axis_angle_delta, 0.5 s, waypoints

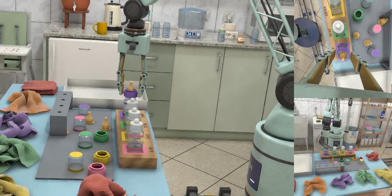R 627 -252 158, 0 0 -100, 96 -27 0, 68. Base. Camera 732 1453 683, -10 -95 -31, -99 8 8

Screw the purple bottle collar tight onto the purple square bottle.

position: 0.0 0.0 -0.2; rotation: 0.03 0.07 -1.00 0.5; gripper: 5.4
base: 0.0 0.0 0.0
